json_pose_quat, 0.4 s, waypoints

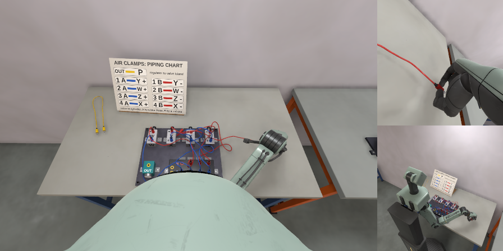R 469 -402 60, -14 -25 -96, 85 -53 1, 2, tips 22 41 128, 24 68 130, 8 54 76, -14 52 67. Base. Head 0 56. Camera 101 0 811, 56 0 -83, 0 -100 0
{"arm": {"position": [0.469, -0.402, 0.060], "rotation": [0.076, 0.865, 0.480, -0.122], "gripper": 0.002, "thumb": [0.022, 0.041, 0.128], "index": [0.024, 0.068, 0.130], "middle": [0.008, 0.054, 0.076], "ring": [-0.014, 0.052, 0.067]}, "base": [0.000, 0.000, 0.000], "head": [0.001, 0.977]}

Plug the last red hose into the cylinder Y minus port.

{"arm": {"position": [0.488, -0.382, 0.135], "rotation": [0.114, 0.861, 0.474, -0.146], "gripper": 0.001, "thumb": [0.022, 0.047, 0.126], "index": [0.025, 0.062, 0.127], "middle": [0.008, 0.055, 0.076], "ring": [-0.013, 0.052, 0.067]}, "head": [-0.002, 0.977]}
